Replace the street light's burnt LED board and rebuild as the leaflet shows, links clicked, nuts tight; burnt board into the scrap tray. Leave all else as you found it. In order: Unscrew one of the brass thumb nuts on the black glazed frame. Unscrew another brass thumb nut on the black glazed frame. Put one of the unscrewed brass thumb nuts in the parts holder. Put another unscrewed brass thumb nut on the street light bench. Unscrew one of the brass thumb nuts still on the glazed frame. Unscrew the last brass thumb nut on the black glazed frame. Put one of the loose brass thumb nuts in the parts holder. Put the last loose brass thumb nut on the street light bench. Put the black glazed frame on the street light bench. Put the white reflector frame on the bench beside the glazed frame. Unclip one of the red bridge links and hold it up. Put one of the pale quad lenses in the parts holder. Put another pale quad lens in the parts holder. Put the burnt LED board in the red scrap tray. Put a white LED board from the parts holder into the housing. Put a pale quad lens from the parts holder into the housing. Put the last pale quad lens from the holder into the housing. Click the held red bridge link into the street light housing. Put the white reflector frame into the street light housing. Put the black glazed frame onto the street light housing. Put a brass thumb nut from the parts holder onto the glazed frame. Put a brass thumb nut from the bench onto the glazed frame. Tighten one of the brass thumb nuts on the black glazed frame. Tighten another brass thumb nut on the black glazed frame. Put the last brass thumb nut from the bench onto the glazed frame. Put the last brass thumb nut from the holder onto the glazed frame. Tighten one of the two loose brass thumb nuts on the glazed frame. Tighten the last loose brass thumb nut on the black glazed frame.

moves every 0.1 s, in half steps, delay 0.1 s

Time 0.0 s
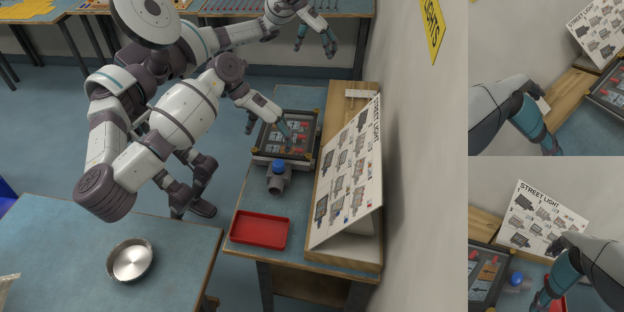C545 R506676441501600500584499445119t521486652i530630654m506630655e403653379 L560675557500600500416500555119t521514652i530370654m506370654e520693658

hold
R500494500e506512500 L500494500e499490502
R500482500e517526504 L500482500e493470512
R499466502e524528506 L498464500e489450515
R499452502e525516510 L498452500e489438515
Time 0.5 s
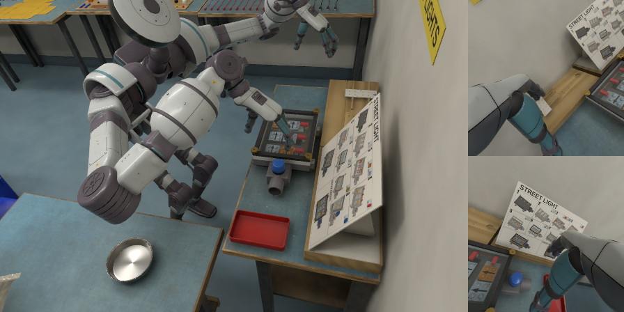C545 R506673441501600500584499445119t521486652i530630654m506630655e405656379 L560672557501600500416500554119t521514652i530370654m506370654e519690659

R499442502e526506514 L498442500500500498500e494438508
R500438500e529502516 L500438500e500442500
R502446500498500500500e522496515 L500444500e500448500
R502456500e516490513 L502454500e497452503
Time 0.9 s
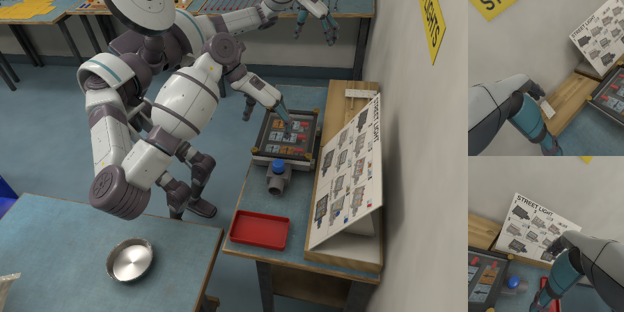C545 R506660441501600501584499445119t521486652i530630654m506630655e410658382 L559660558502600500416501555119t521514652i530370654m506370654e518677661

R500456502e516490513 L500456500e497454503
R500456502500500500500e516492515 L500456500e496454501
R502464500e516498515 L500464500e493456506
R502480500e514510515 L502478500500500502500e490464509
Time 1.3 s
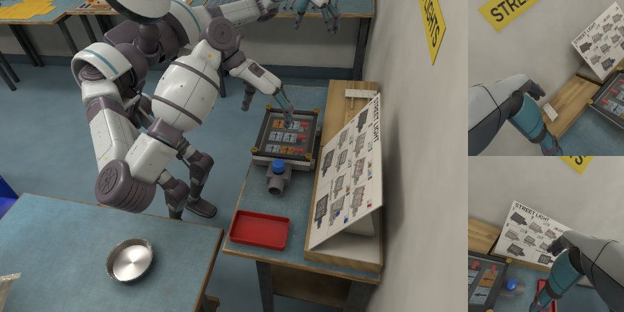C545 R506651442502600500584499445119t521486652i530630654m506630655e414656385 L560650558501600500416501555119t521514652i530370654m506370654e518667661

Re516522515 L502494500
hold
hold
hold
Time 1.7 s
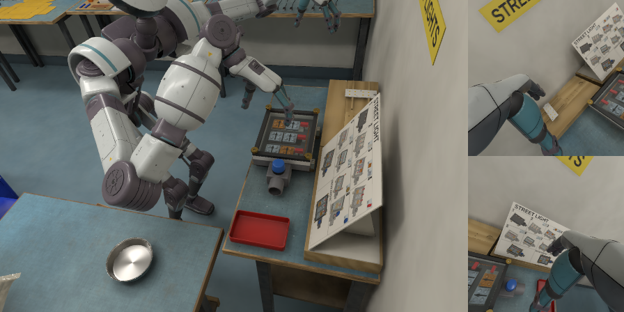C545 R506650441501600500584499445119t521486652i530630654m506630655e416659387 L560650558500600500416500555119t521514652i530370654m506370654e517663662

R500498500
B499500502
B490498513
B477496530
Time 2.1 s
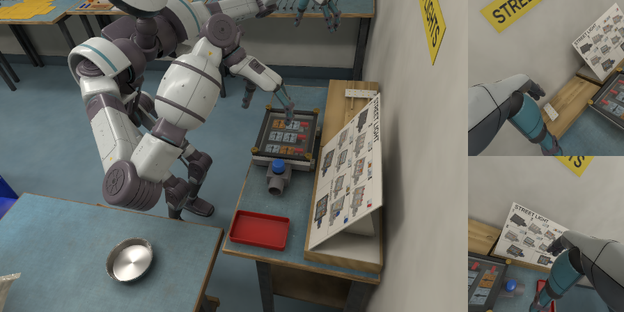C545 R507650442501600500584499446119t521486652i530630654m506630655e416659387 L560649558500600500416500554119t521514652i530370654m506370654e517663662

B466493546
B462492552
B466493546
R499502496500500500500 B478496529
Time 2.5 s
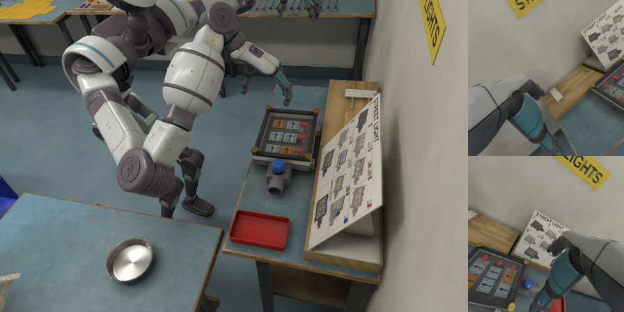C545 R506649465501600500590499457119t521486652i530630654m506630655e424659397 L543649587501600500410501543119t521514652i530370654m506370654e492663681

R510508489
L516508488
hold
hold
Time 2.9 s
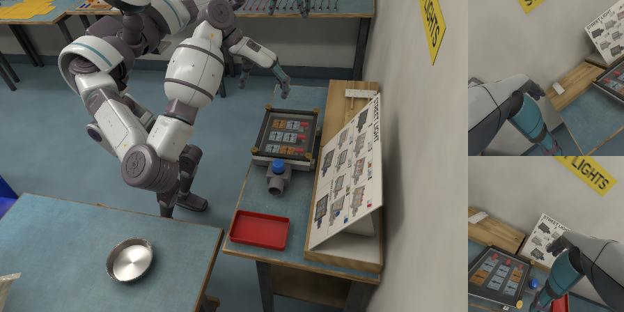C545 R506650470501600500592499460119t521486652i530630654m506630655e426658401 L539649593501600500408501540119t521514652i530370654m506370654e479663689

hold
hold
hold
hold
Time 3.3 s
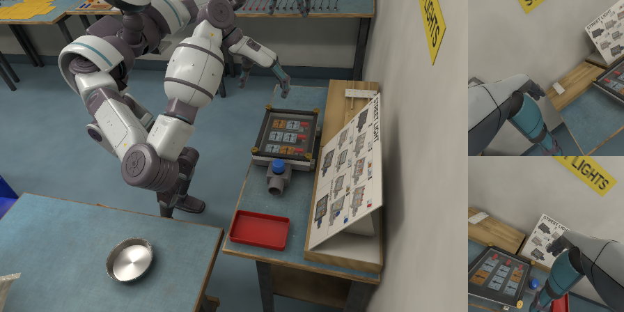C545 R506650470501600500592499460119t521486652i530630654m506630655e426658401 L539649593501600500408501540119t521514652i530370654m506370654e480663688

hold
hold
hold
hold
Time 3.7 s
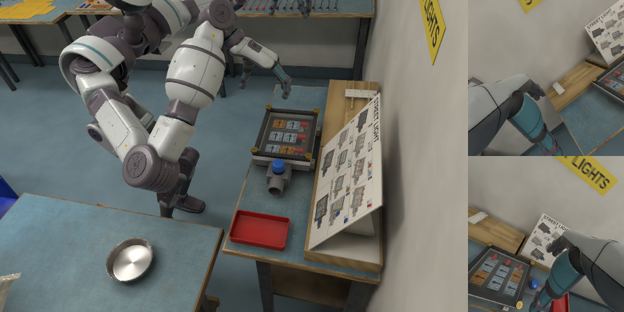C545 R506650469501600500592499460119t521486652i530630654m506630655e426659401 L540649593500600500408500540119t521514652i530370654m506370654e480663688

Li502500500m501500500
Li503500500m502500500
Li503500500m503500500
hold
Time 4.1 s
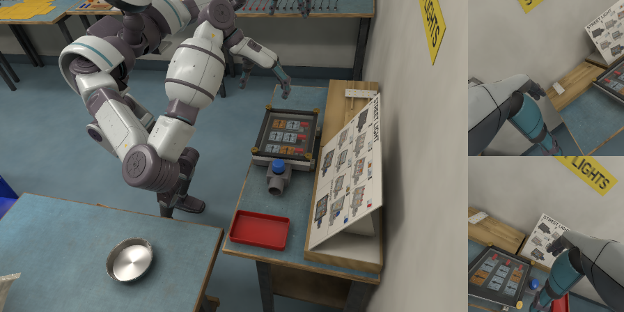C545 R506650469501600500592499460119t521486652i530630654m506630655e426659401 L539649593500600500408500540119t521514652i532371654m507370654e480663688

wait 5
Ri502500500m501500500
Ri503500500m502500500
Ri503500500m503500500
hold
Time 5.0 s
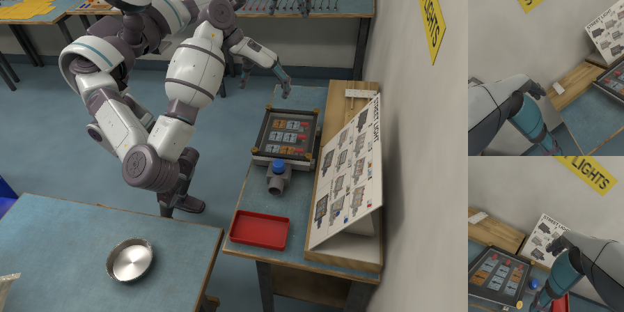C545 R506650470501600500592499460119t521486652i532629654m507630655e426658401 L539649593500600500408500540119t521514652i533371654m509370654e480663688

hold
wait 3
R502500500
R504500499500500498500
R510500500501502496500
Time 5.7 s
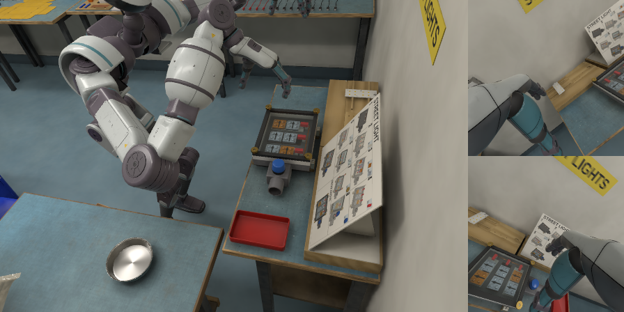C545 R506650469501600500592499460119t521486652i533629654m509630655e426658401 L539649593500600500408500540119t521514652i533371654m509370654e480663688

R516500498502502493500e492500494
R522500497501502489500e493496496
R528498495503502487500e487498491
R534498496504502484500e490500494
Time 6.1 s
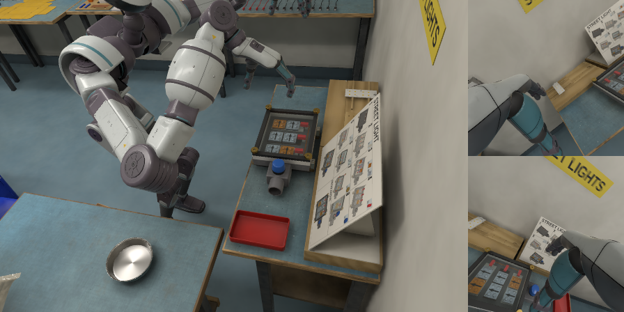C545 R510650469507600501591494459119t521486652i533629654m509630655e425658401 L539649593500600500408500540119t521514652i533371654m509370654e480663688

R540496494503502481500e488498493
R542496494503502479500e485498491
R545494491502502477500e480498486
R549492490503502472500e481500488
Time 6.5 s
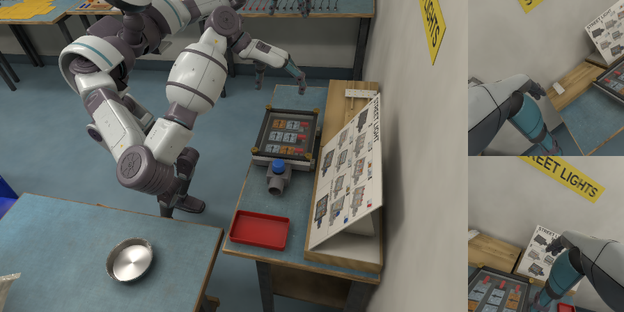C545 R518649468518598503589485457119t521486652i533629654m509630655e423658399 L539649593500600500408500540119t521514652i533371654m509370654e480663688

R550490487503502470500e478500487
R552486487502500468500e476500485
R552484487502496468500e476498487
R550484486500494467500e471500484
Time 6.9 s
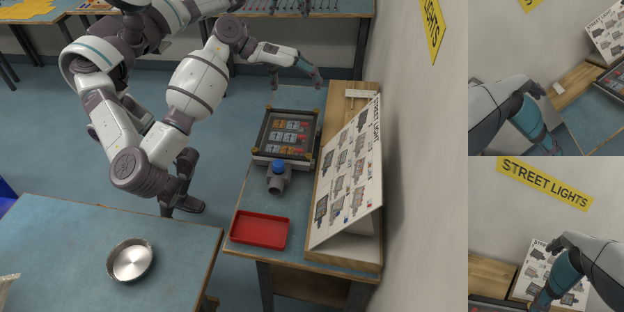C545 R531646465539592504583466456119t521486652i533629654m509630655e419657397 L539649593500600500408500540119t521514652i533371654m509370654e480663688

R550482486500494465500e471500484
R546482486497492464500e469500483
R541480490497488464500e467498483
R535480493495484464500e468500485
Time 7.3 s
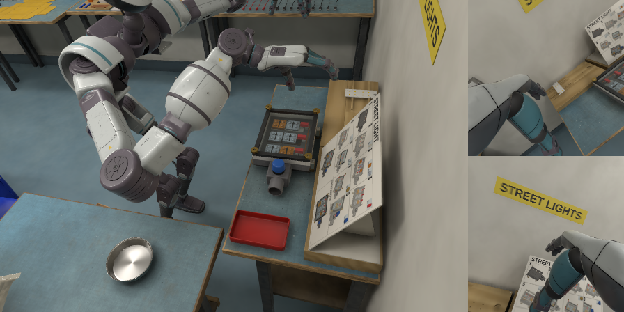C545 R542642462559580505575447462119t521486652i533629654m509630655e414656394 L539649593500600500408500540119t521514652i533371654m509370654e480663688

R530480497493482465500e465500484
R525482502493480465500e465498484
R517478504492476467500e465498484
R508478508490472467500e466498486
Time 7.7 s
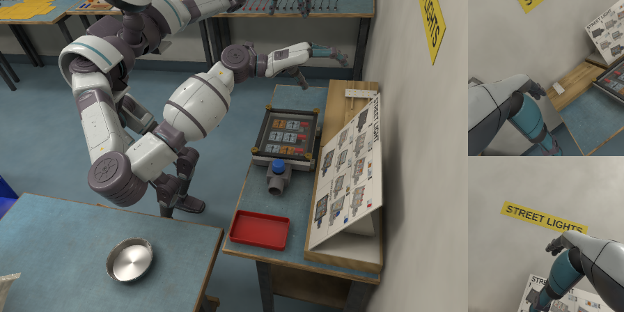C545 R549636462576564509564428474119t521486652i533629654m509630655e408655391 L539649593500600500408500540119t521514652i533371654m509370654e480663688

R501476512488470470500e466498486
R492474518487468472500e468496487
R484476520485466475500e470496489
R479480522484464475500e470496489
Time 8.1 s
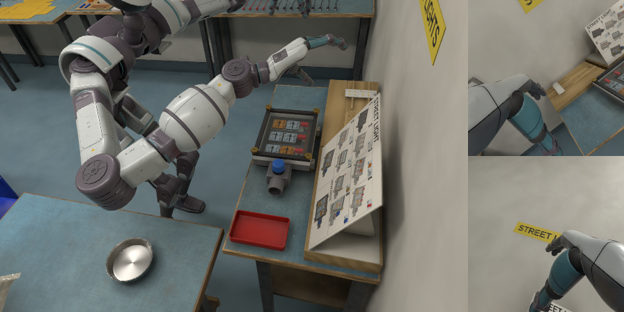C545 R549631466584550521552415495119t521486652i533629654m509630655e401654388 L539649593500600500408500540119t521514652i533371654m509370654e480663688

R472484521480462478500e471494491
R465492523479460483500e471494491
R460500520478462487500
R455516517475462492500
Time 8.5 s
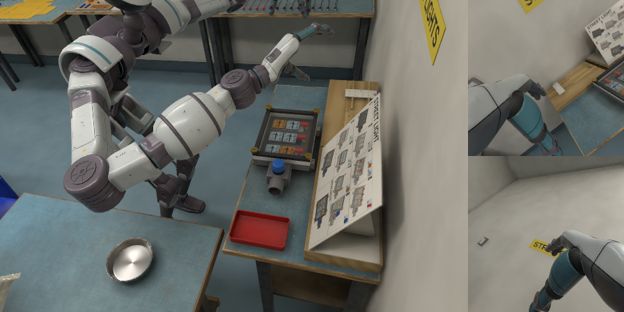C545 R543628471583542536537409521119t521486652i533629654m509630655e395652386 L539649593501600500408500540119t521514652i533371654m509370654e480663688

R451524512474462496500
R450536504471462499500e473490492
R448546498470464503500e473494492
R446556491469466508500e476492494
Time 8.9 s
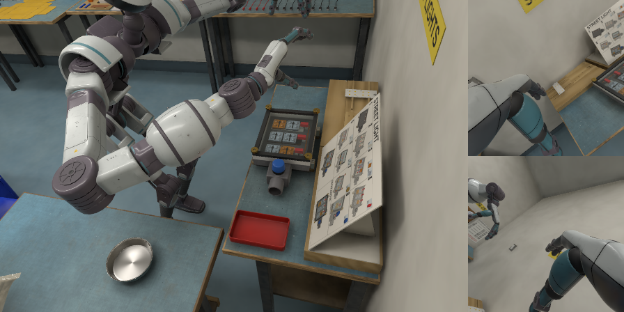C545 R533633474575547546527414543119t521486652i533629654m509630655e389651385 L539649593500600500408500540119t521514652i533371654m509370654e480663688

R444560483468468512500e476490494
R442564473467472515500e478490495
R442568467467474516500e478490495
R443570461467476518500e478488495
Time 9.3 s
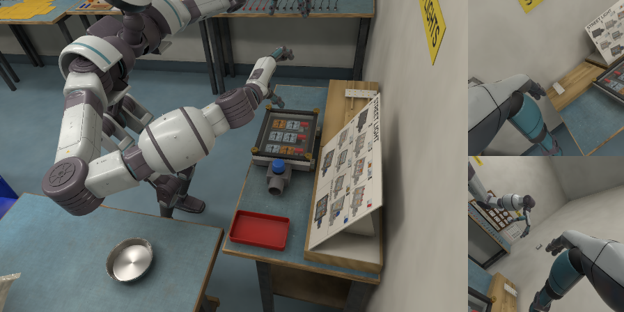C545 R520648470560565548520431569119t521486652i533629654m509630655e384650383 L539649593500600500408500540119t521514652i533371654m509370654e480663688

R441568453468478520500e481488497
R441566447467480523500e481490497
R442562442469482524500e485492498
R444560440469486526500e485494498
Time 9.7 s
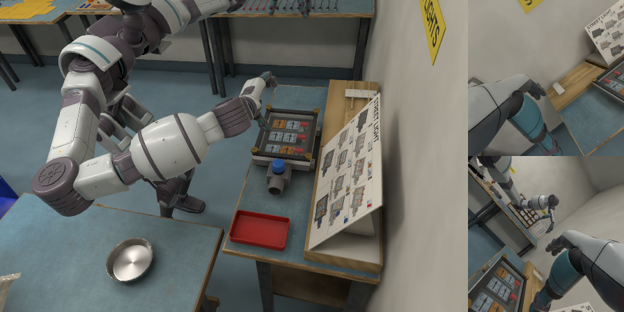C545 R508661461545580540516448584119t521486652i533629654m509630655e378648382 L539649593500600500408500540119t521514652i533371654m509370654e480663688

R446554439471488526500e487492497
R448548439471490524500e485490498
R450542438473492523500e489494499
R453534442477492522500
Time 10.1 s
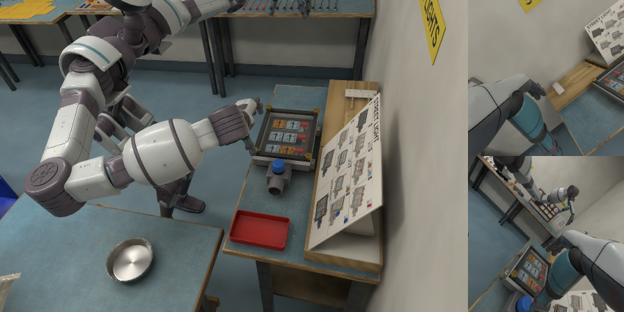C545 R495675446526594524516472595119t521486652i533629654m509630655e374647382 L540649593500600500408500540119t521514652i533371654m509370654e480663688

R453532446479494522500
R458524449480496519500
R462522454482496519500
R467516459483498516500
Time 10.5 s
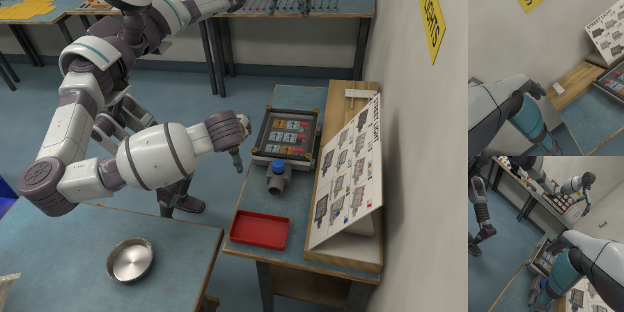C545 R484681435512599511515487598119t521486652i533629654m509630655e371646381 L539649593500600500408500540119t521514652i533371654m509370654e480663688

R472512464485498514500
R478510470488498511500
R482508478492498510500e500506500
R488506484494500508500
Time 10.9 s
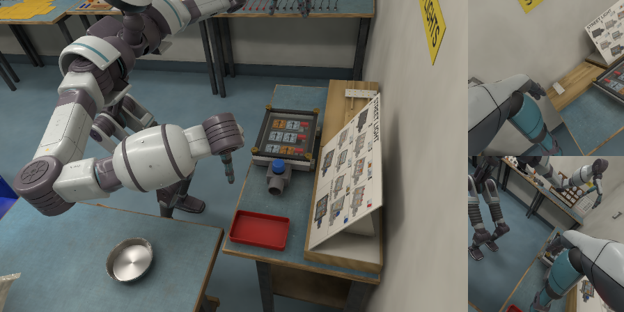C545 R479684428503600503515497599119t521486652i533629654m509630655e370645381 L539649593500600500408500540119t521514652i533371654m509370654e480663688

R492504492
hold
hold
hold
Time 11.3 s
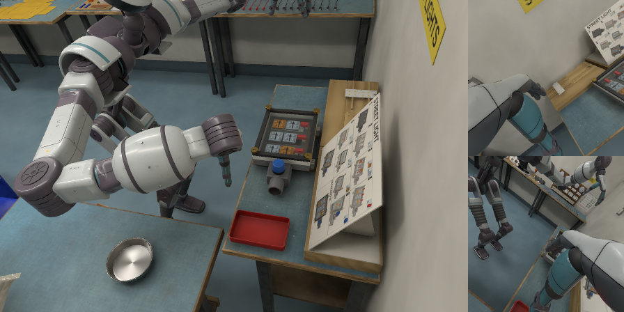C545 R477685426500600500515500599119t521486652i533629654m509630655e369646381 L539649593500600500408500540119t521514652i533371654m509370654e480663688

hold
R521500509500498500500t500503501i500494501m500497500 L490500478500518500500t500497501i500506501m500503500
R542500518500494500500t500506501i500491501m500493500 L479500450500538500500t500494501i500509501m500507500
R565502529500492500500t500509501i500489500m500490500 L471502423500558500500t500491501i501511500m500510500
R580502534500492500500t500511501i501489500m500489500 L464504404500572500500t500490501i501511500m500511500
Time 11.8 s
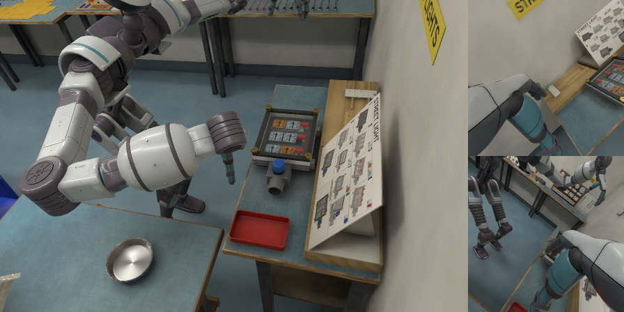C545 R480685427500600500513500599116t522489653i533624655m509627654e374646382 L537649588501600500414501551116t522511653i533376655m509373654e483665685

R591502541500492500500t500511500i501490500m500489500 L456502391498582500500t500489500i500510500m500511500
R596500544498490500500t500511500i500489500m500489500 L453500384499588502500t500489500i500511500m500511500
R598500546498490499500t500511500i500489500m500489500 L450498383499590502500t500489500i500511500m500511500e570516402
R600500545500490498500t500511500i500489500m500489500 L450500383500590502500t500490500i500511500m500511500e568502399
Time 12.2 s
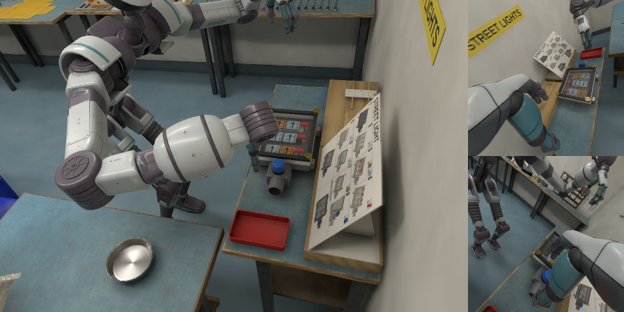C545 R499685435499600500506500600089t522503653i534610655m509614654e396647386 L528649567501600500455500589089t522498653i534390655m509387654e496673669

R598502546500490498500t500511500i500489500m500489500 L451500384499590502500t500489500i500511500m500511500e566498391
R598504546500490498500t500510500i500489500m500489500 L451504384499590502500t500490500i500511500m500511500e564494383
R595512542498488499500t500509500i500489500m500489500 L456518391499596502500t500490500i500511500m500511500e553490390
R591522541498488499500t500509500i500495500m500489500 L461540402499602502500t500491500i500505500m500511500e542482405
